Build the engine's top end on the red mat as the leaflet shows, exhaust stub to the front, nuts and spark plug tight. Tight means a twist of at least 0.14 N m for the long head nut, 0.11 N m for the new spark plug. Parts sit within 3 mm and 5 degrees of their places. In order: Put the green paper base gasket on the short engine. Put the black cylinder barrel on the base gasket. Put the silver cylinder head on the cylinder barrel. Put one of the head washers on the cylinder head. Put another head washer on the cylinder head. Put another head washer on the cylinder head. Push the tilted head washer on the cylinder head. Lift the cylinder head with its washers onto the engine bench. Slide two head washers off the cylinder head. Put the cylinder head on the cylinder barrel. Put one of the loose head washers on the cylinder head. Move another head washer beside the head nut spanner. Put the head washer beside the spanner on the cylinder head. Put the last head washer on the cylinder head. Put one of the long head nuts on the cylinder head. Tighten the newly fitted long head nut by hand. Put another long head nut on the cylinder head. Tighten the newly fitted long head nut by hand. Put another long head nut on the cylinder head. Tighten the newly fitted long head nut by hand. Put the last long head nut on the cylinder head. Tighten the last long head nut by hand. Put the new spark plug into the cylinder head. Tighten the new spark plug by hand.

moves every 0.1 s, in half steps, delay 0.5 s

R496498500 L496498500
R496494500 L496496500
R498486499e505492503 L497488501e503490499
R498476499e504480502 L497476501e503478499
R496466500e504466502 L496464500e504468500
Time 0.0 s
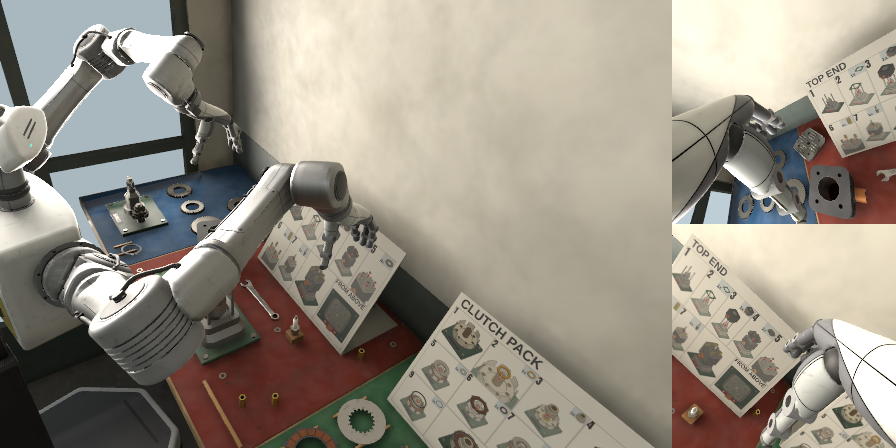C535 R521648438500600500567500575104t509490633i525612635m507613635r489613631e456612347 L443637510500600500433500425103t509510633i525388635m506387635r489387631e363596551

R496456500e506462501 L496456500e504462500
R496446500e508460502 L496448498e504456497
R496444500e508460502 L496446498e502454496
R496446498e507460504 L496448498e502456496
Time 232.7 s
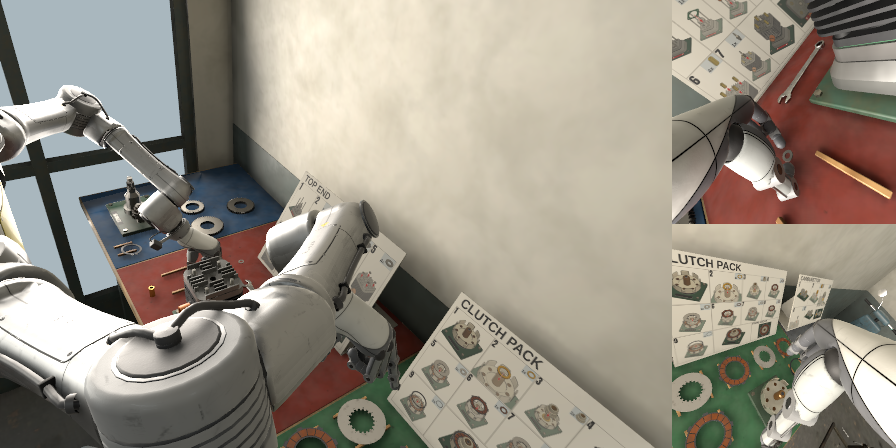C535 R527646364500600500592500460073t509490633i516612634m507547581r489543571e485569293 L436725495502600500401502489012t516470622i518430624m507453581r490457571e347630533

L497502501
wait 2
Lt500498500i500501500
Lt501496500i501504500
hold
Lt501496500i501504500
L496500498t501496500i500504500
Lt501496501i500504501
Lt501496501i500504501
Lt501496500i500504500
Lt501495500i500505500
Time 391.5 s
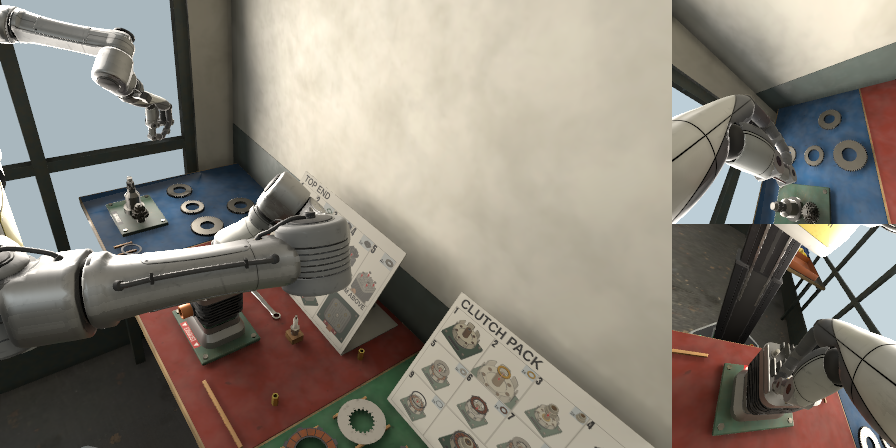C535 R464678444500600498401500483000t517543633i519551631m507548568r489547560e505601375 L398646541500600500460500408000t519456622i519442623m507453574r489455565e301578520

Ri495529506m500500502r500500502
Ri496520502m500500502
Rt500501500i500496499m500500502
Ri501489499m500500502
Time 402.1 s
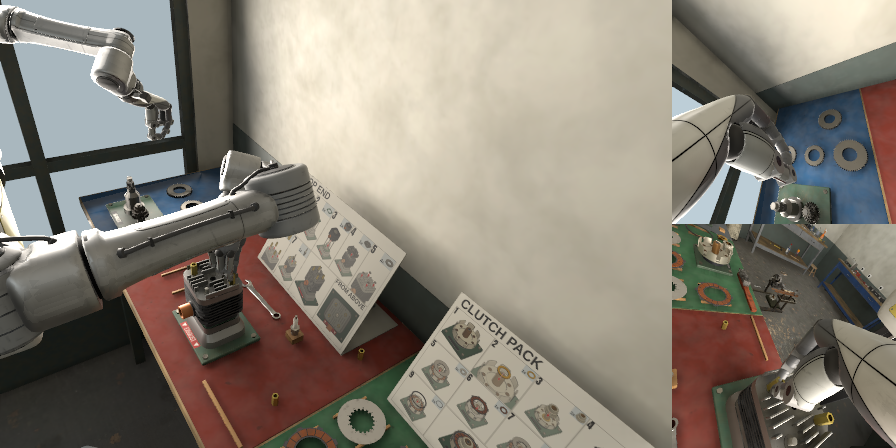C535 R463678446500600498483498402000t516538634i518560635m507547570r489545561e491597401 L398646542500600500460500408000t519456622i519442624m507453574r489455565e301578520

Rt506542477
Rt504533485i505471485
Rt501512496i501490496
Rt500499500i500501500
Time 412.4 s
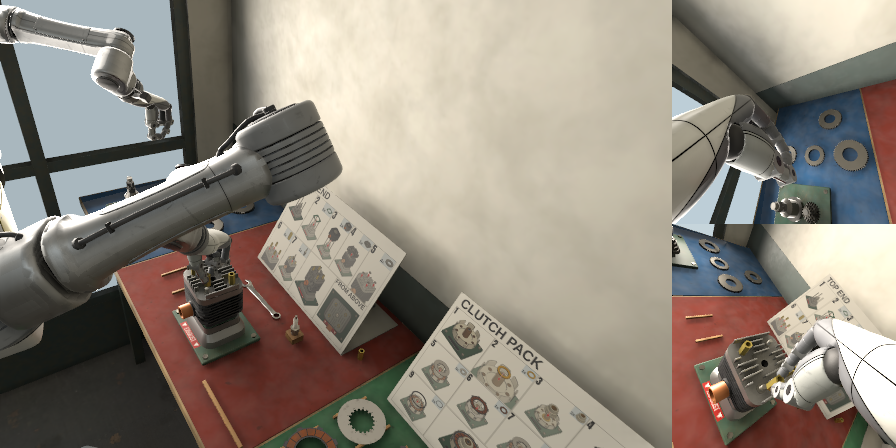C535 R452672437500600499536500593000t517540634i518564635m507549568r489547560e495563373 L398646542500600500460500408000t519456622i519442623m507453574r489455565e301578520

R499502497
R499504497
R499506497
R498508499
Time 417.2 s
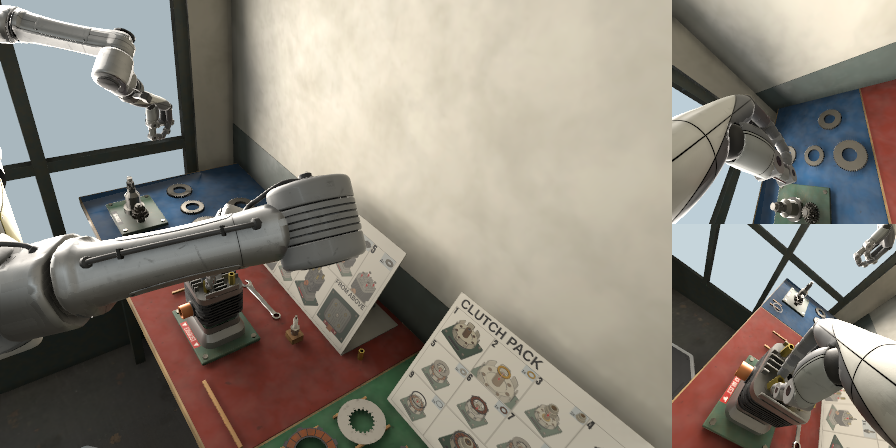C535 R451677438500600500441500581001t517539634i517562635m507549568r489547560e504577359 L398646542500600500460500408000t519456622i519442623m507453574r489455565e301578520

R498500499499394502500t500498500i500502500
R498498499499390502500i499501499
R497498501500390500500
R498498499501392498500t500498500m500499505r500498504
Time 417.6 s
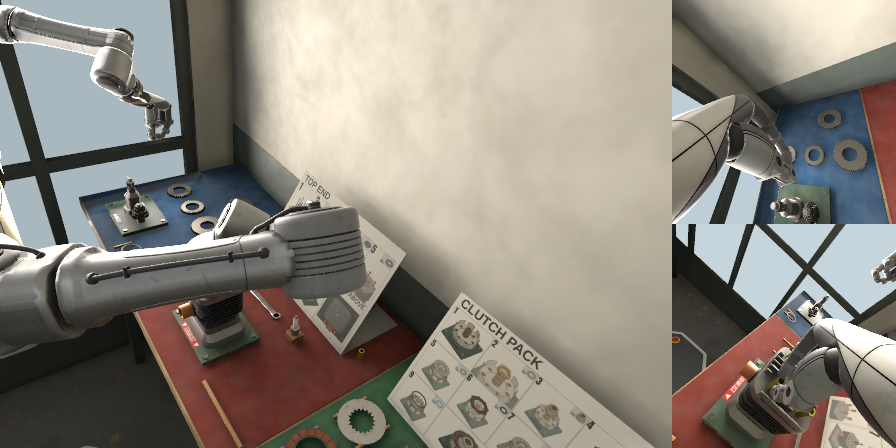C535 R451677438501600500418501557004t516536634i517565635m507549568r489547560e507590357 L398646542500600500460500408000t519456622i519442623m507453574r489455565e301578520

R497498496499392497500i500501501m500499504r500497507 Lt500499499
R498500495497390496500m500499508r500497507e458490602
R499500497497390496500m499500505r500499506
R500498500499390497500r500500504
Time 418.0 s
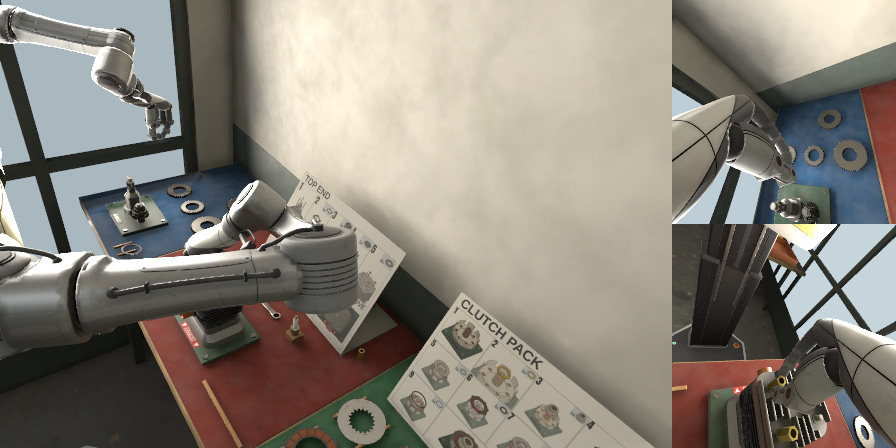C535 R451677438499600500400499494006t516535634i517566635m507549568r489547560e507599366 L398646542500600500460500408000t519456622i519442624m507453574r489455565e301578520

R499500497499390497500m500500502r500500503 Lt500498500
R500498496499392497500m500500502e451466567
R500498496500392496500m500500502
R500498496502390496500m500500502
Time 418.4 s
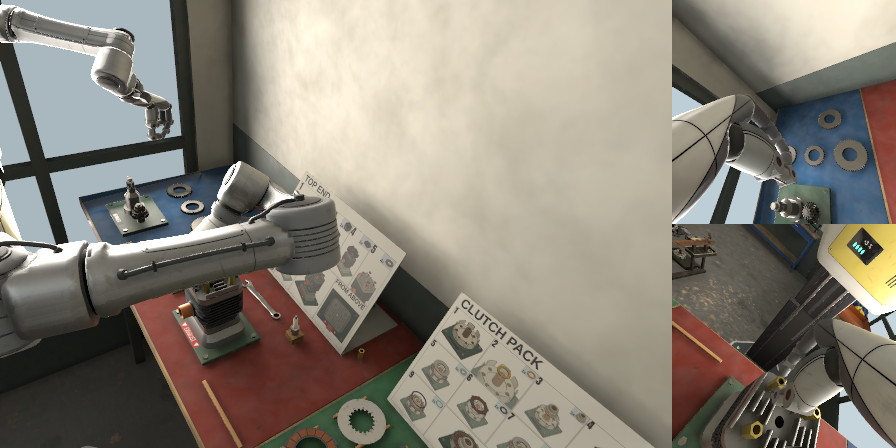C535 R451677438499600501441500419008t516533634i517568635m507547575r489543568e499599389 L398646542500600500460500408000t519456621i519443623m507453574r489455565e301577520

R499496497501390498500m500500502
R502498496499390497500i500501500m500500502
R502498496502390496500
R502498496501392498500
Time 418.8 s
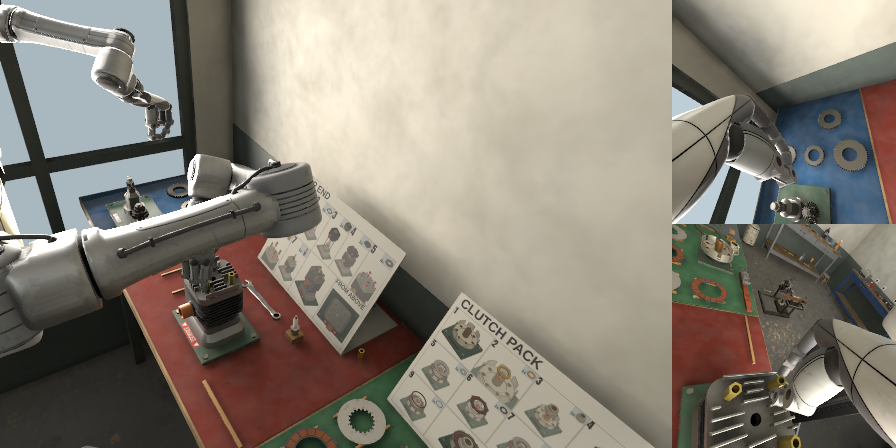C535 R451677437499600500505500400008t516533634i517567635m507547577r489543571e492596400 L398647542500600500460500408000t519456622i519443623m507453574r489455565e301577520

R502498496501392498500e494450490
R502498496501392498500
R499498497503392499500
R499498497502392501500
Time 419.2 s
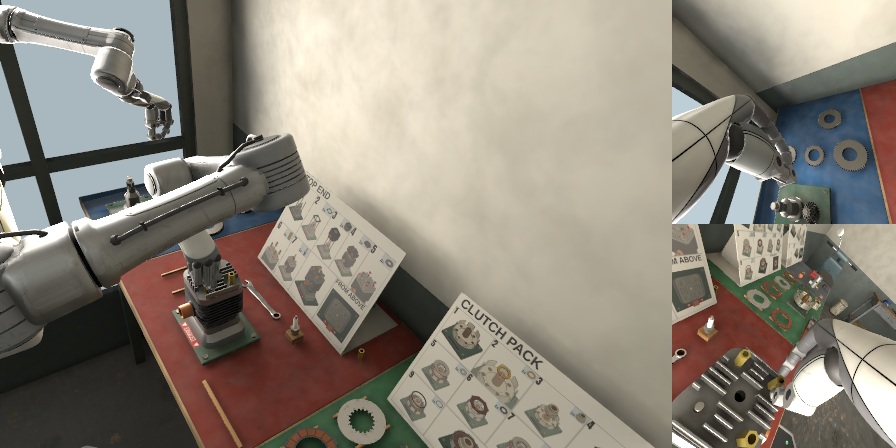C535 R451677437499600500580501440008t516533634i517568635m507547580r489543571e486586406 L398646542500600500460500408000t519456622i519443623m507453574r489455565e301578520

R500496496500392500500e526454437
R502496496502392501500
R500498496502390501500e531456410
R500498496502398501500
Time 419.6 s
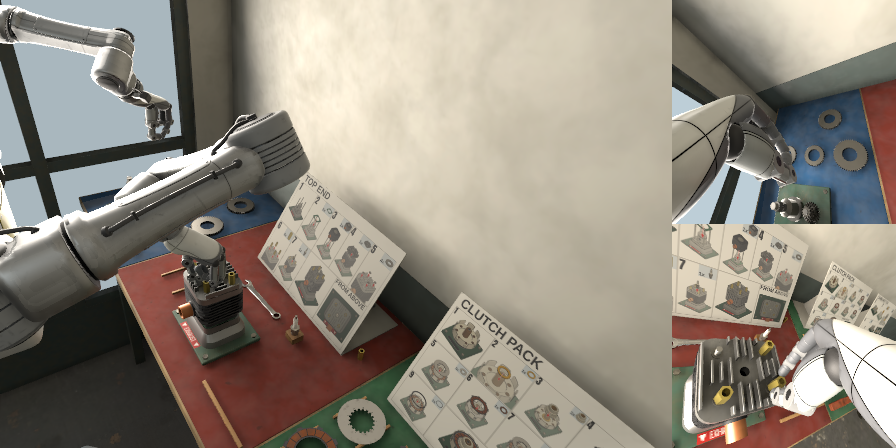C535 R451677437500600500599500514008t516533634i517568635m507547580r489543571e486577402 L397646542500600500460500408000t519456622i519443623m507453574r489455565e301578520

R500496496502434501500
hold
hold
hold
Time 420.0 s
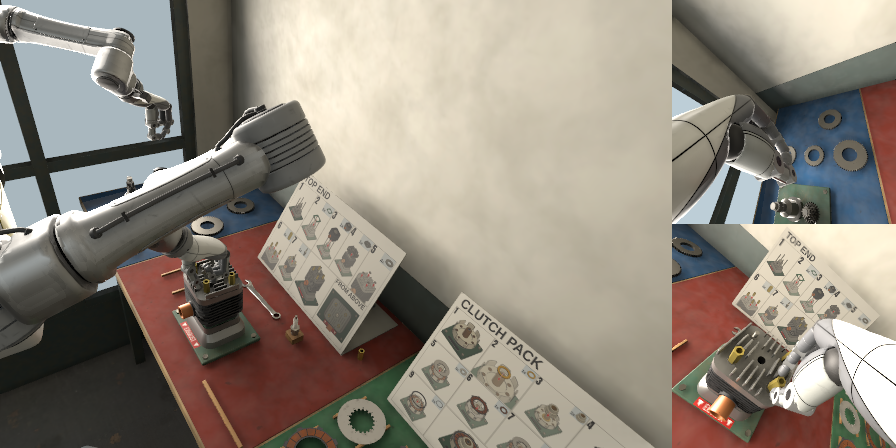C535 R451677438500600499560500580008t516533634i517568636m507547580r489543571e492568387 L398646542500600500460500408000t519456622i519443623m507453574r489455565e301578520

Rt500501500i499498500 Lt501498499
Rt501504500i500495500
R498498495500502500500
R497498496500508500500t501504500i501494500
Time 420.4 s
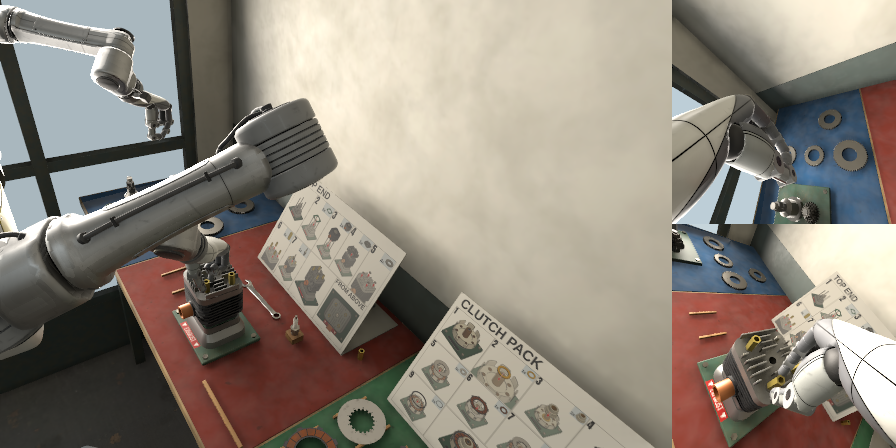C535 R451677437500600500535500594008t516533634i517568635m507547580r489543571e493564380 L398646542500600500460500408000t519456622i519443623m507453574r489455565e301578520

R498500499500526500500t500503500i500498500
R499500497500548500500t501503500i500499499
R499500497500576500500t500505499i501493498e482530565
R499500497500596500500t501511496i502487495m500500497r500500497
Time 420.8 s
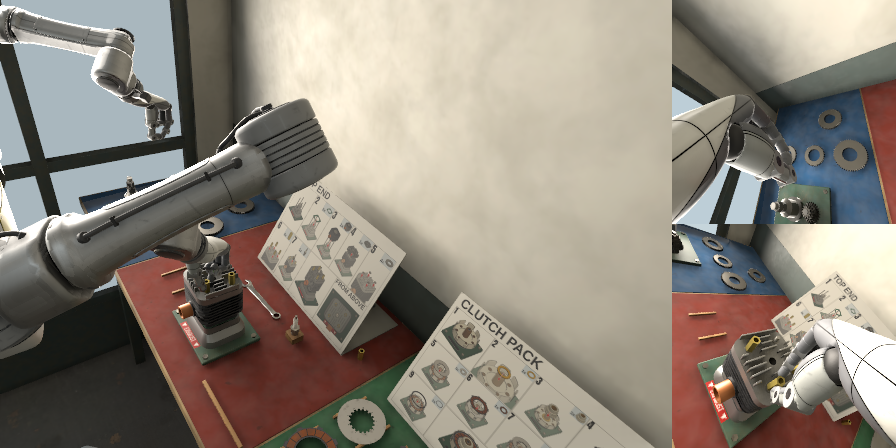C535 R451677437500600500535500594005t516535634i517565636m507547580r489543571e493565380 L398646542500600500460500408000t519456622i519443623m507453574r489455565e301578520

R497500496501606498500t501517494i503482494
R497500496499608497500t502517494m500500496r500500497e467546575
R496500498499610497500t502517494m500500497r500500497
R496500498498610499500t502517494m500500497r500500497
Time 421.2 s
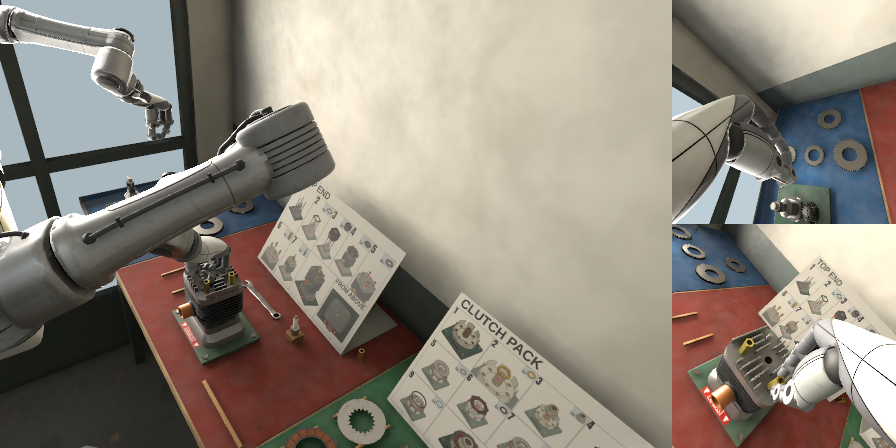C535 R451677437499600500564501577002t516537635i517564636m507547580r489543571e492568387 L398646542500600500460500408000t519456622i519443623m507453574r489455565e301578520

R496500498500608500500t502517494m500500497r500500497
R498500499500608500500t501516494m500500497r500501497
R498500499498610499500t501516494m500500497r500501497e493526519
R498500499500610500500t501516494m500500497r500501497e494512511
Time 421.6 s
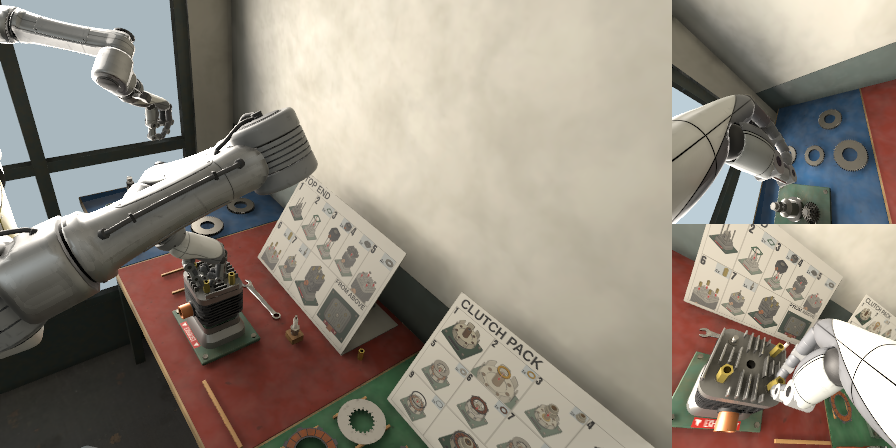C535 R451677437500600500598500521001t516538634i517561635m507547576r489543568e488575398 L398646542500600500460500408000t519456622i519443623m507453574r489455565e301578520

R498500499501608498500t501516495m500500497
R498500499502608501500t501516495m500500497r500501498
R500500500502610501500t501516495m500501497
R501500498502610501500t501516494i503483493r500502499
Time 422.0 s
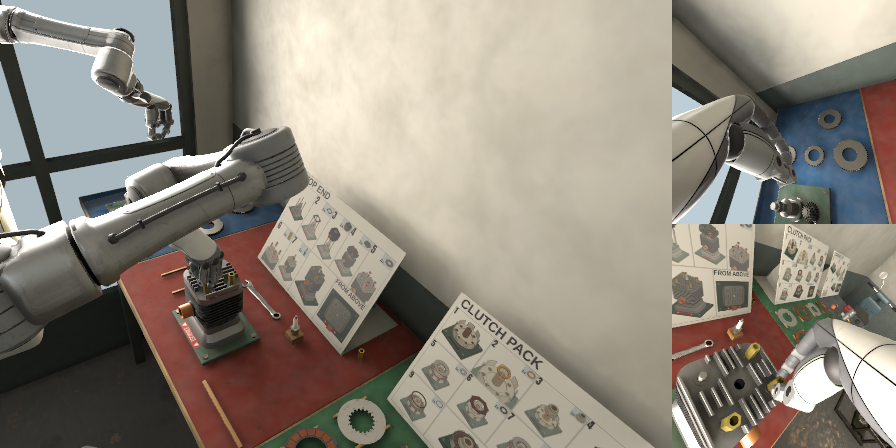C535 R451677437500600500584500446000t517538634i517562636m507548573r489544564e486585405 L398646542500600500460500408000t519456622i519443623m507453574r489455565e301578520

R501500498502610501500t501516494e540532449
R500500500501610503500t501516494
R501500498501610503500t502516495i503483494e544532428
R501500498502610501500t502516495
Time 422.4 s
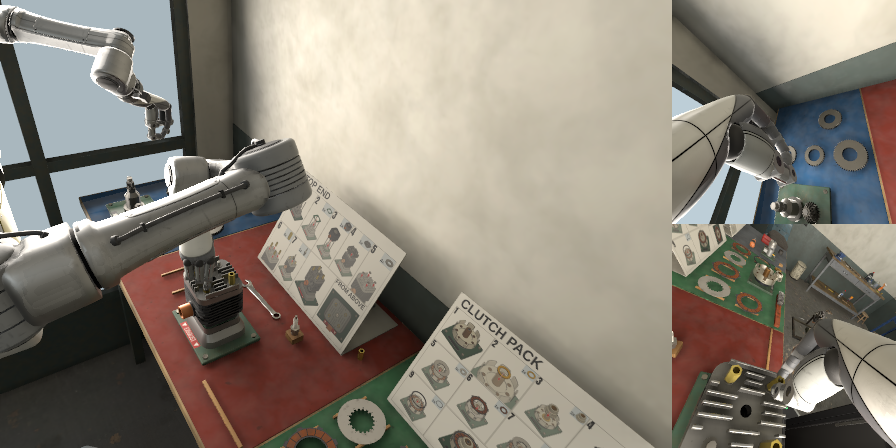C535 R451677437501600500513500401001t517538634i517562636m507548568r489545561e489591403 L398646542500600500460500408000t519456622i519443623m507453574r489455565e301578520

R501500498502608501500t501516495
R502500496502608501500t501516494
R502500496502610501500t502516494
R502500496502610501500t502517494 Lt501497500
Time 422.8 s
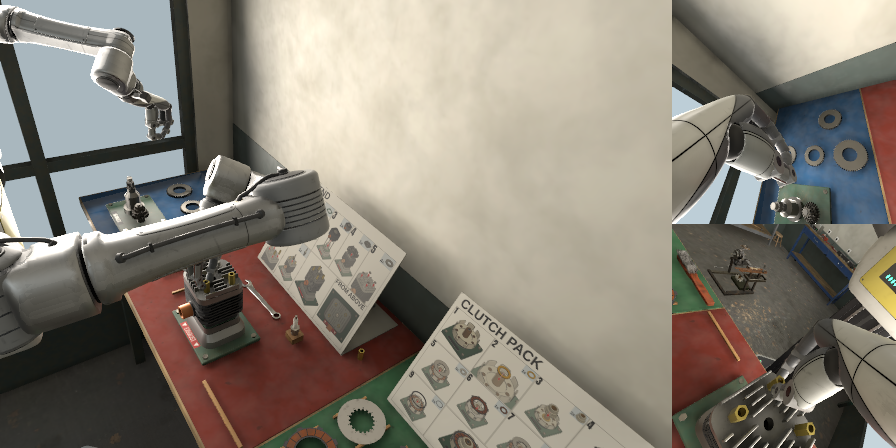C535 R451677438501600499439500421001t517538634i518562635m507549568r489547560e498597391 L398646542500600500460500408000t519456622i519443623m507453574r489455565e301578520

R502500496502610501500t502517494
R502500496502610501500t502517494
R500500496504610500500t502516494e496426451 Li501503499
R500500496504602500500t502516494
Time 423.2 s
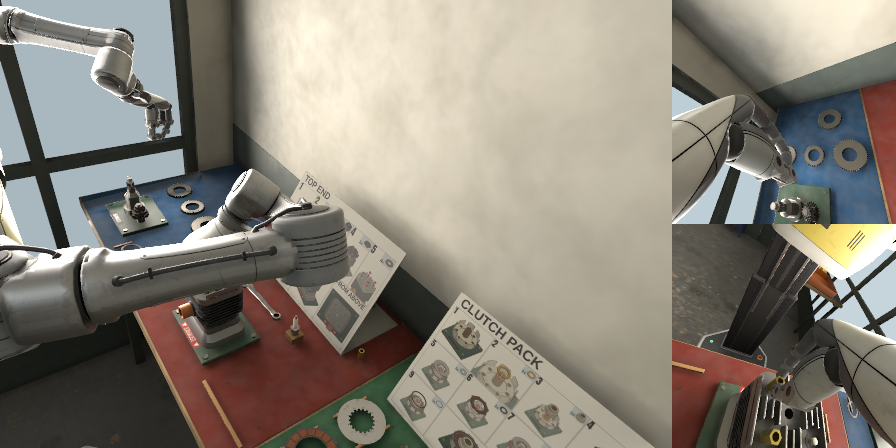C535 R451677438501600499401501486001t516538634i518562636m507549567r489547560e505598372 L398646542500600500460500408000t519456622i519443623m507453574r489455565e301578520

R500498496504566502500t502517494 Lt500498499
R498498495502526501500
Rt502516495i502484494
hold
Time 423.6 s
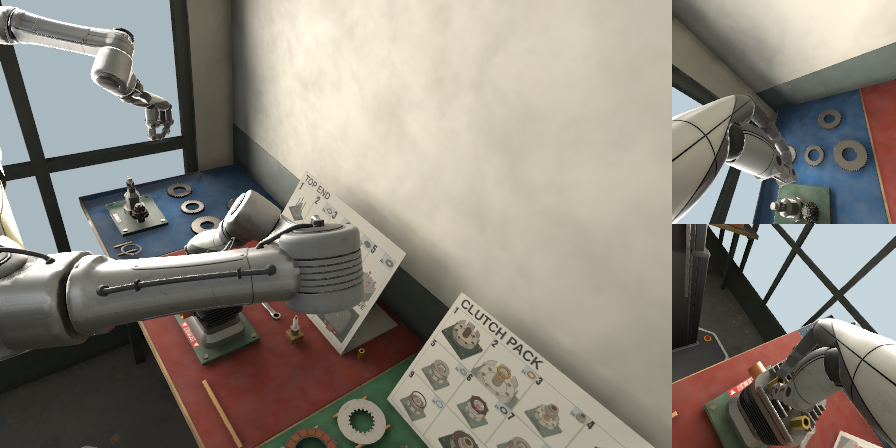C535 R451677438501600498420502560001t517538634i518562636m507549567r489547560e507589358 L398646542500600500460500408000t519455622i520442624m507453574r489455565e301578520

Rt502513496i502488496 Li500502499
Rt501504499i501496499
R497500496500494500500t500499500i500500499
R497500496500476500500i499500500
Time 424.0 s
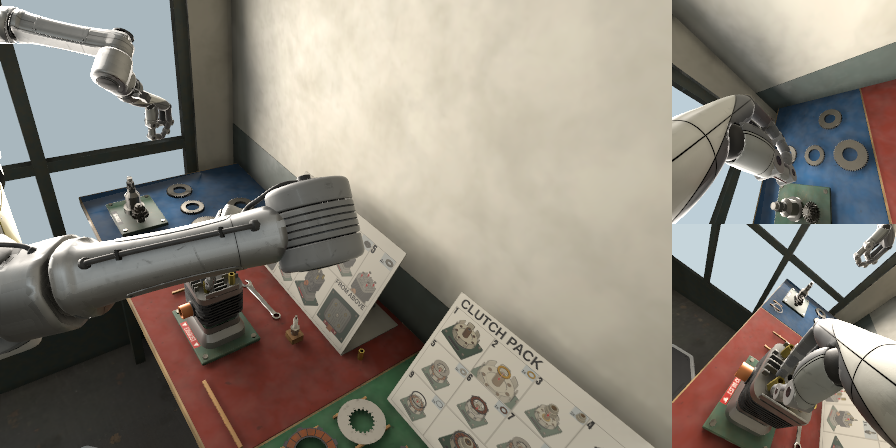C535 R451677438500600500441500580001t516538634i518561636m507549567r489547560e504577359 L398646542500600500460500408000t519455622i520442624m507453574r489455565e301578520

R499500497500452500500t500499500i500501500
R502500496500424500500i500501500
R501500498500404500500t500497500i500503500
R498500499499394502500i500503499e497558566
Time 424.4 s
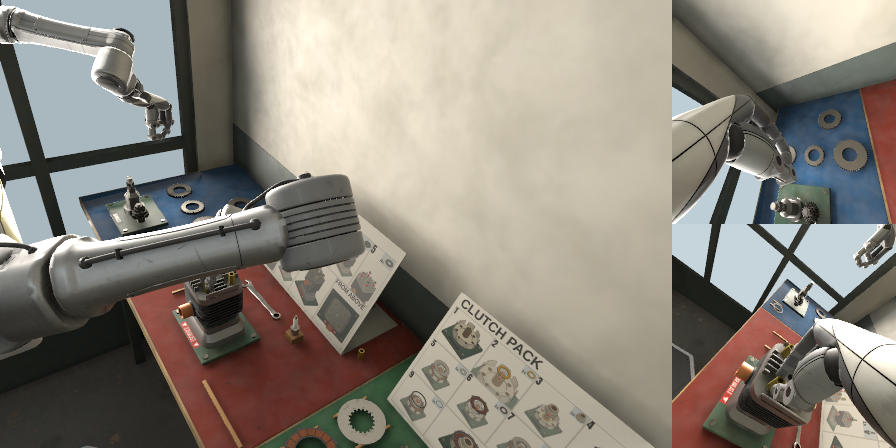C535 R451677438500600500439500580003t516537634i518563636m507549567r489547560e504578359 L398646542500600500460500408000t519455622i520442624m507453574r489455565e301578520

R496498498499390502500t500499500
R496498498500390500500
R496500498498390499500i499501500m500499505r500498504 Lt500499499
R498498499499392497500m500498508r500497507
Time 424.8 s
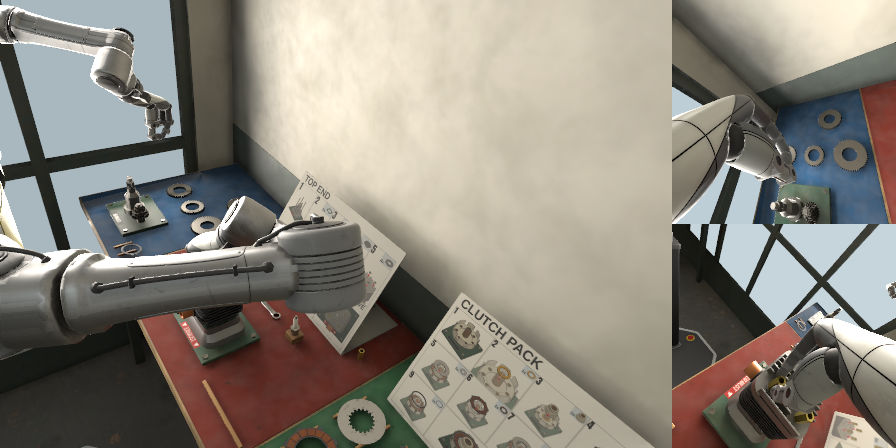C535 R451677437501600500409501541006t516535634i518566636m507549567r489547560e508594359 L398646542500600500460500408000t519455622i520442624m507453574r489455565e301578520

R499498497499392497500t500499500m500499509r500497507
R499498497499390497500r500499506
R499500497499390497500m499501504r500500504
R499498497500392496500r500500503e451472576
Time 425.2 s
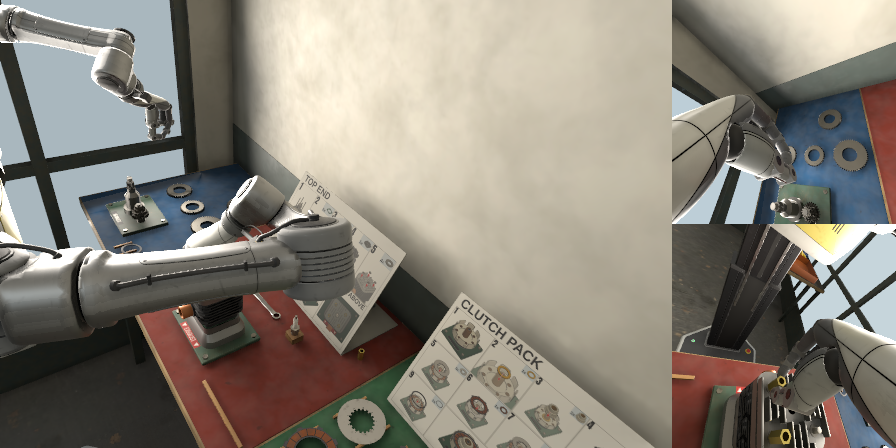C535 R451677438499600501403500474008t516534634i518567635m507549567r489547560e506599371 L398646542500600500460500408000t519455622i520442624m507453574r489455565e301577520

R499498497500392496500m500500502
R500498496500390496500m500500502 Lt500498500
R500498496499390497500
R500498496499392497500m500500501 Lt500498499
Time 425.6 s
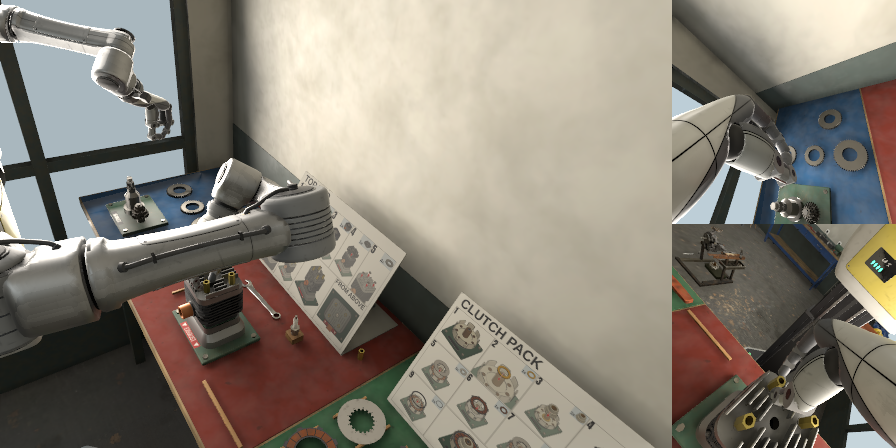C535 R451677438499600501458500409008t516533634i517568635m507547577r489544570e496598393 L398646542500600500460500408000t519456622i520442624m507453574r489455565e301577520

R500498496500392496500e468454526
R502498496502390496500
R501498498501390498500
R501498498501392498500
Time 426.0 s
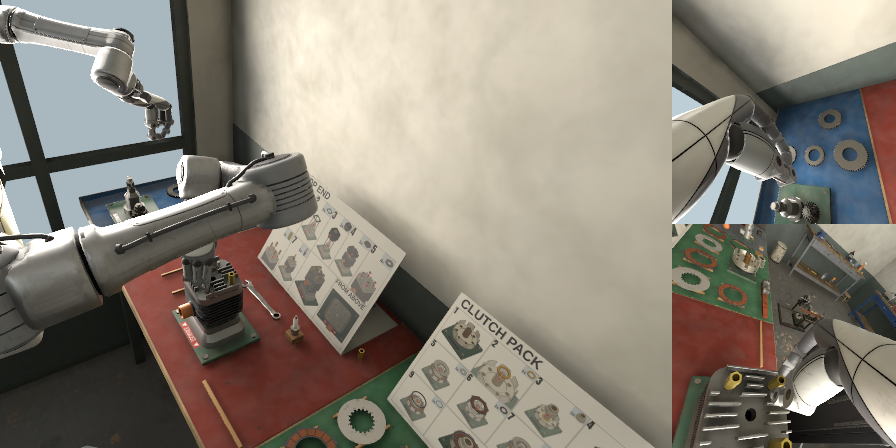C535 R451677437499600500525501403008t516533634i517568635m507547580r489543571e490593402 L397646542500600500460500408000t519456622i520442624m507453574r489455565e301578520

R500498496501392498500 Lt500498500
R500498496503392499500e508450468
R502498496502392501500 Li500503499
R501496498502390501500
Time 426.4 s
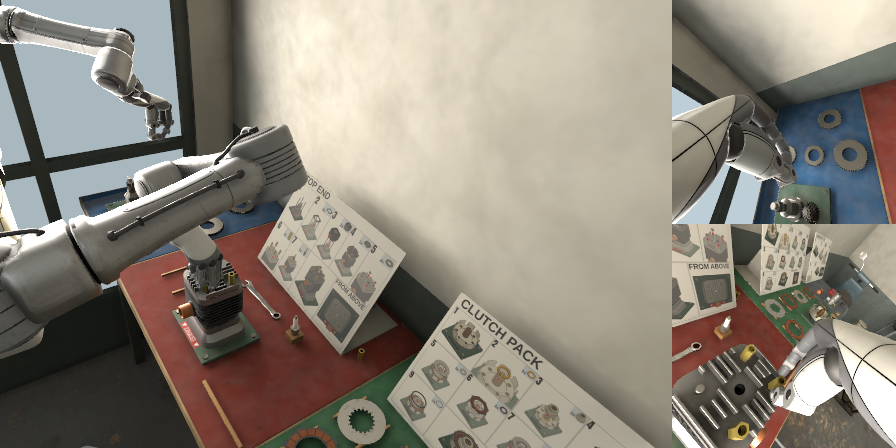C535 R451677437499600500586500448008t516533634i517568635m507547580r489543571e485585406 L398646542500600500460500408000t519456622i520442624m507453574r489455565e301578520

R500496496502390501500
R500496496502392501500e528456415
R500498496502400501500
R500496496502434501500
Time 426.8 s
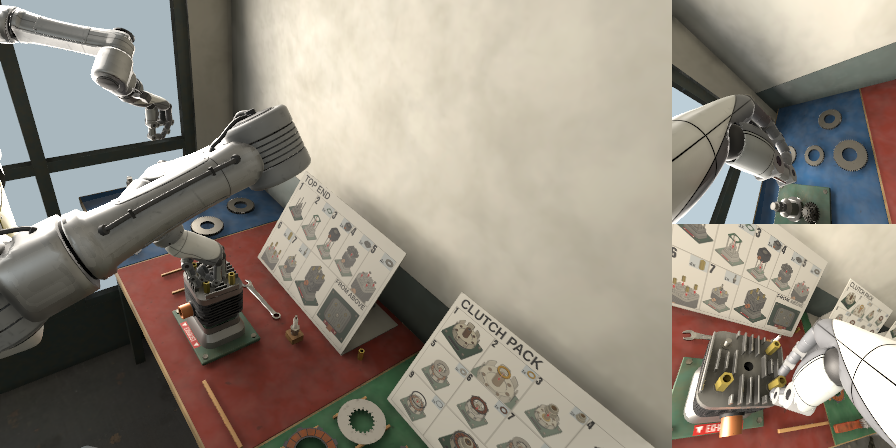C535 R451677437500600500595500533008t516533634i517568635m507547580r489543571e486573400 L398646542500600500460500408000t519456622i520442624m507453574r489455565e301578520

hold
hold
hold
R499500497t500501500
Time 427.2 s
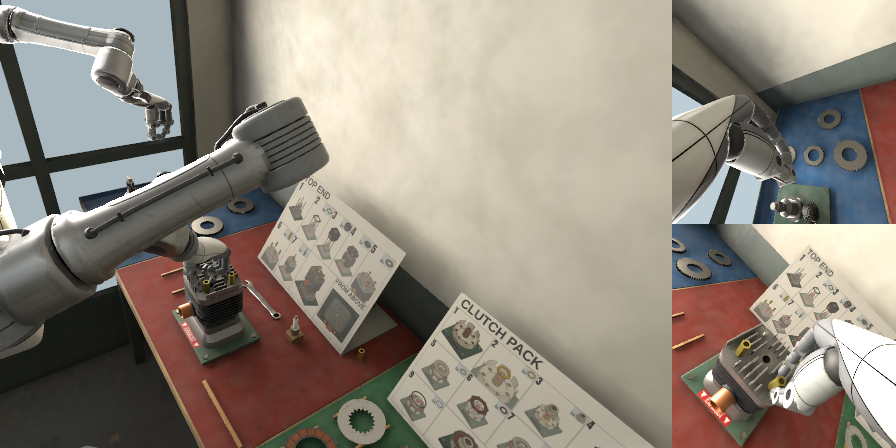C535 R451677438500600499553500585008t516533634i517568635m507547580r489543571e491567388 L398646542500600500460500408000t519456622i519443624m507453574r489455565e301578520

Rt501504500i500496500
R499498497500502500500
R499498497500506500500t501504500i500496500
R497498496500524500500t500504500i500496500
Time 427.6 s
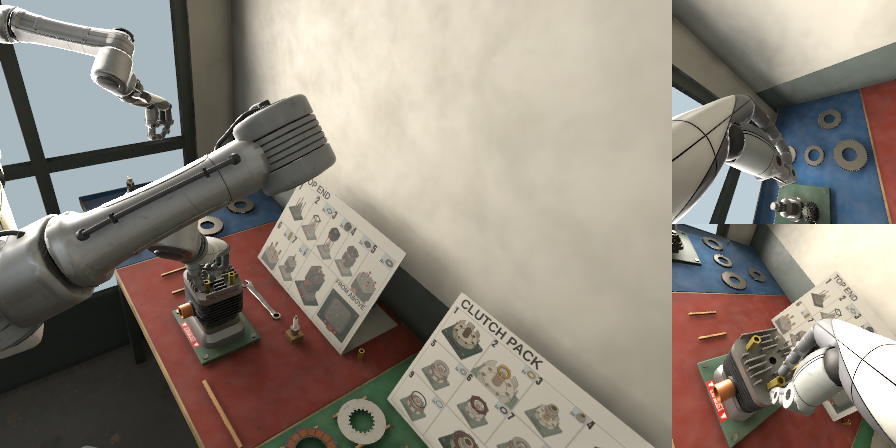C535 R451677437500600500535500594008t516533634i517568635m507547580r489543571e493564381 L397646542500600500460500408000t519456622i519443624m507453574r489455565e301578520

R497500496500548500500t500499500i500496500
R499500497500576500500t500507498i501492498e483532563
R499500497500598500500t502523491i504477490m500500497r500500498
R497500496501606498500t505538481i508465480r500500497
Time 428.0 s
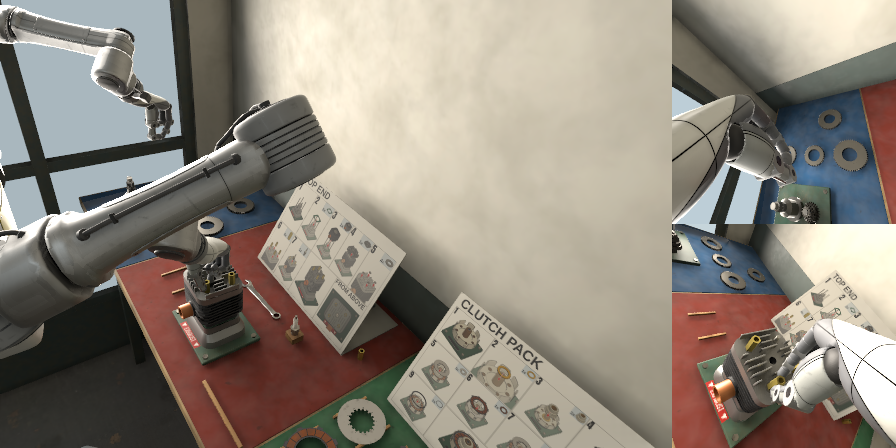C535 R451677437500600500537500593003t516536634i517564635m507547580r489543571e493564381 L398646542500600500460500408000t519456622i519443624m507453574r489455565e301578520

R497500496499608497500t505541478i508463477m500500496r500500497e468546574
R496500498498610499500t505541478i508463478m500500497r500500497
R496498498498610499500t505541478m500500497r500500497
R496498498500608500500t505540479m500500497r500500497
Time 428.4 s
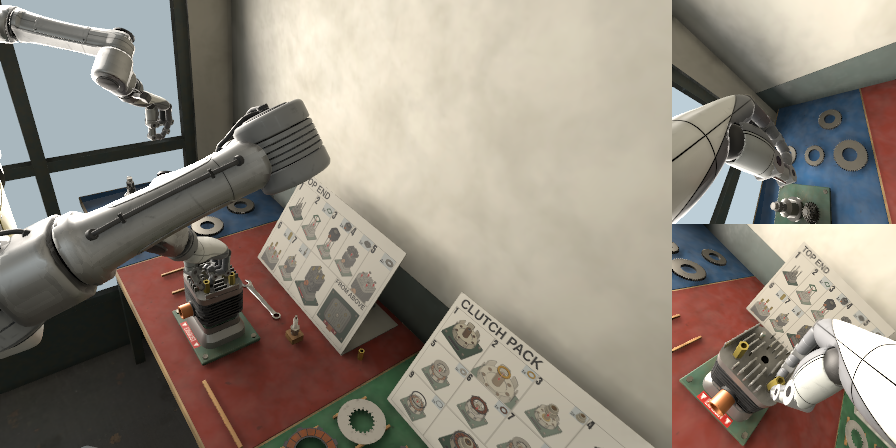C535 R451677437499600500570501571002t516537634i517563636m507547580r489543571e491568388 L398646542500600500460500408000t519456622i519443624m507453574r489455565e301578520

R498500499501608498500t505540479m500500497r500501497
R498500499500610500500t505540479m500500497r500501497e503544511
R498500499500610500500t505540479m500500497r500501497
R498500499500610500500t505540478m500500497r500501497
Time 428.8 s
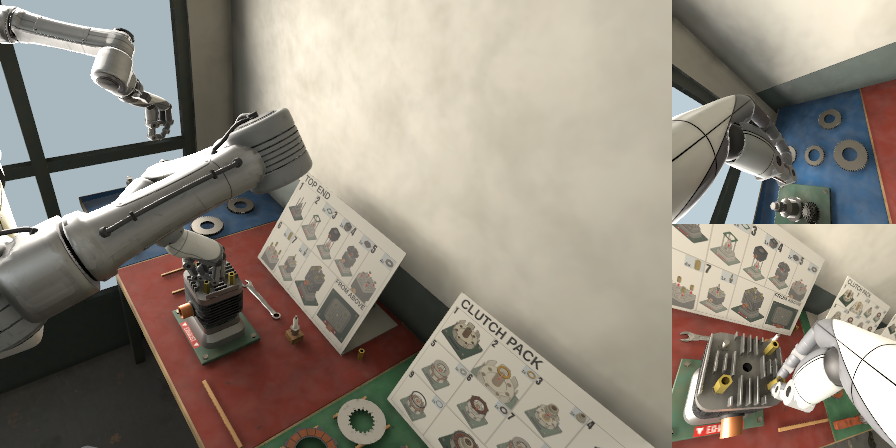C535 R451677437500600500600500501000t517539634i517561635m507548576r489544567e486577402 L397646542500600500460500408000t519456622i519443624m507453574r489455565e301578520

R500500500500608500500t505540479i508462477m500500497
R501500498502608501500t505540479m500501497r500501499
R501500498502608501500t505539479r500501499
R501500498502610501500t505539479
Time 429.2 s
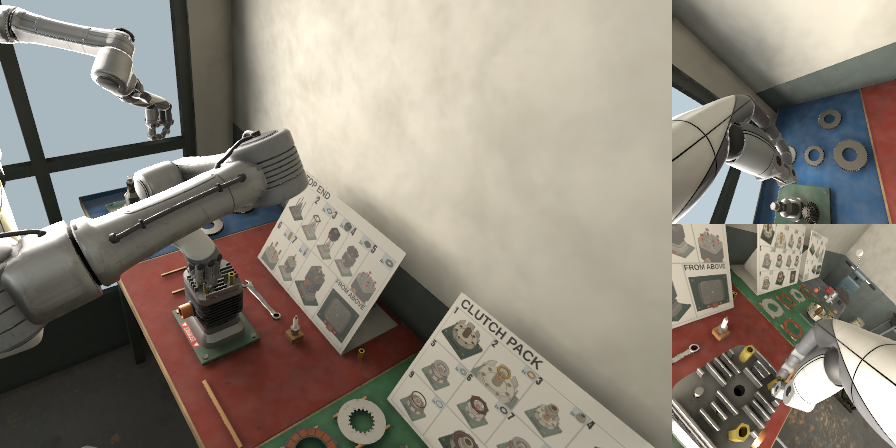C535 R451677437501600500565500424000t517539634i517561635m507548572r489545563e486588406 L398646542500600500460500408000t519456622i519443624m507453574r489455565e301578520

R501500498502610501500t505539479e541526438 Li501502499
R501500498502610501500t505539479
R501500498502610501500t505540479
R502500496502610501500t505540479
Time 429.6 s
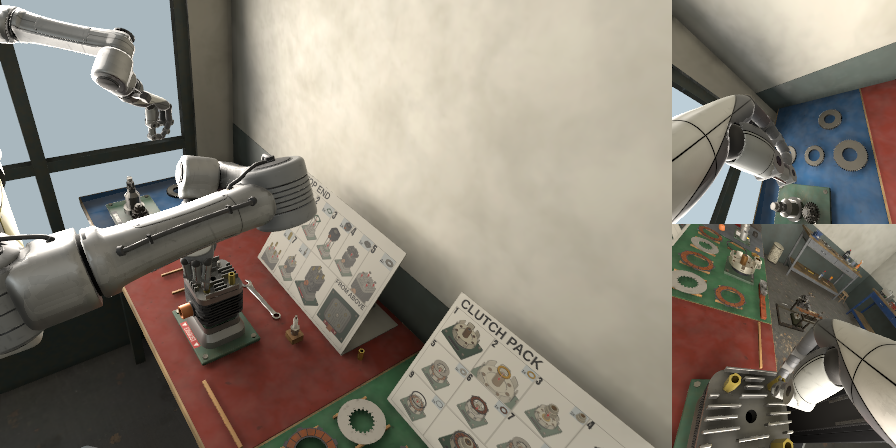C535 R450677437501600500494500400000t517539634i517562635m507549568r489546560e492597400 L398646542500600500460500408000t519456622i519443624m507453574r489455565e301578520

R502500496502610501500t505539479
R502500496502610501500t505540479e530494403
R502500496502610501500t505540479 Le505506503
R500500496502610501500t505540479
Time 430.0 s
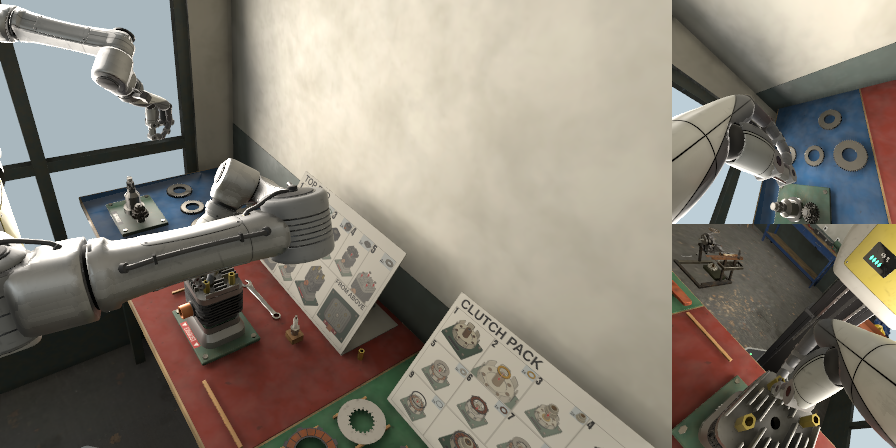C535 R451677438501600499425500434000t517539634i518562635m507549568r489546560e500601386 L398646542500600500460500409000t519456622i520443624m507453574r489455565e301577520

R500500496504610502500t505540479
R501500494504608500500t505540478
R500500496503600499500t505540479
R498498495502566501500t505539479
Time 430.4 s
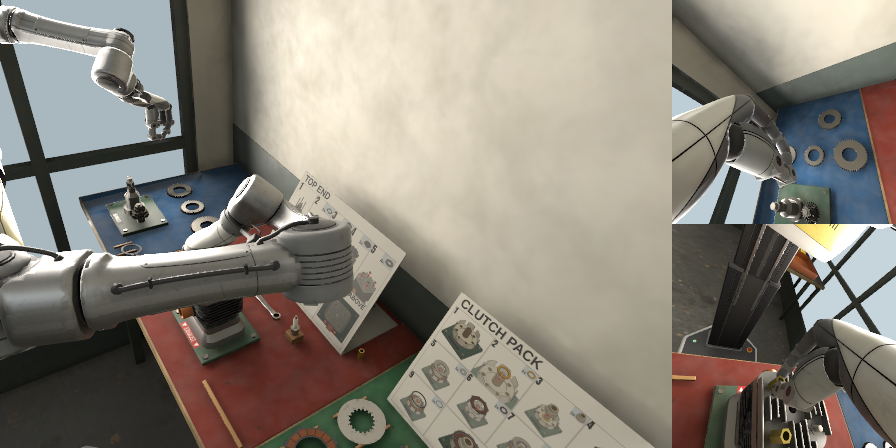C535 R451677438501600499400501496000t517539634i518561635m507549568r489546560e506601372 L398647542500600500460500408000t519456622i520443624m507453574r489455565e301578520

Rt505539479
R498500495502506501500t505540479
Rt505540479
Rt505539479
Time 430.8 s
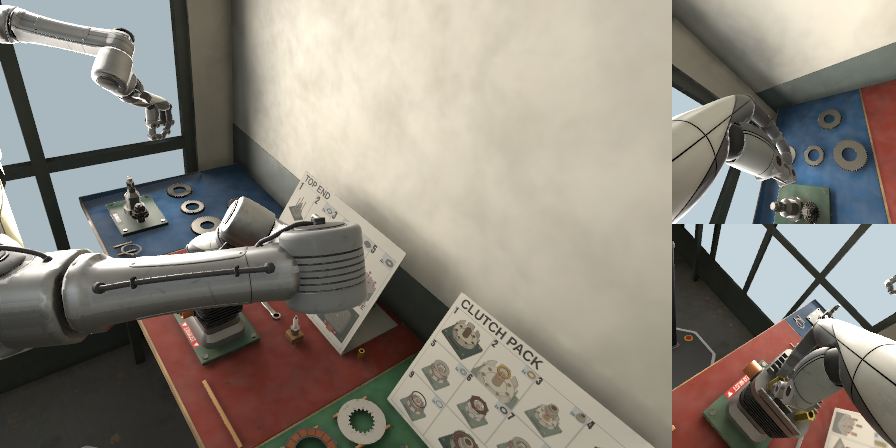C535 R451677438501600499426501567000t517539634i517562635m507549568r489546560e507590357 L398646542500600500460500408000t519456622i520443624m507453574r489455565e301578520

R497498496t503532485i506468483
R497500496500498500500t501513496i502487496
R497500496500496500500t500501500i500501500
R497500496500478500500t500500499
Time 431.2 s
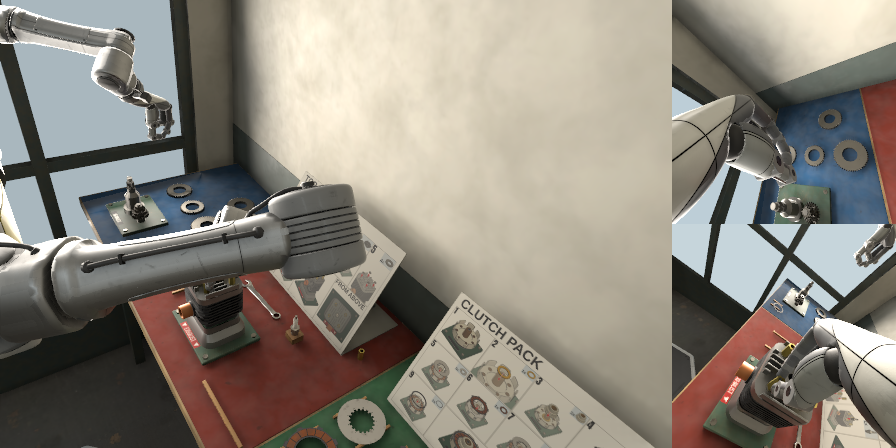C535 R451677438500600500441500581000t517539634i517562635m507549568r489546560e505579358 L398646542500600500460500408000t519456622i520443624m507453574r489455565e301578520

R499500497500454500500t500500499i500501499
R499500497500426500500t500500499
R499500497500404500500t500499500i500502500
R498500499500394500500t499497500i499503500
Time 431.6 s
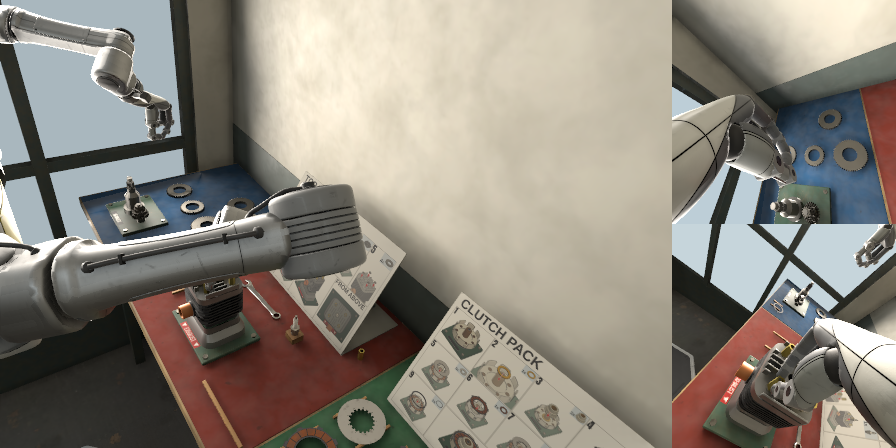C535 R451677438500600500440500580001t516538634i517562636m507549568r489546560e505580358 L398646542500600500460500408000t519456622i520443624m507453574r489455565e301578520

R498498499500392500500i499503500
R498498499500390500500
R496498498498390499500t500499500i500501500m500501503r500498504
R496498498498392499500m500498507r500499506
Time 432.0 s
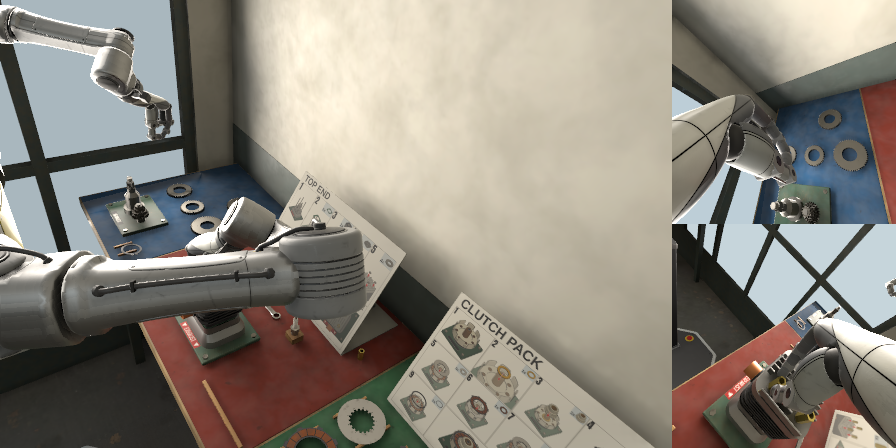C535 R451677437501600499410501543005t516536634i517565635m507549568r489546560e508596358 L398646542500600500460500408000t519456622i520443624m507453574r489455565e301578520

R499498497498392499500m500499505r500499506
R499500497499390497500m500499507r500499506
R499500497500390496500m499501504r500499505
R499498497500390496500t500500501m499501504r500499504
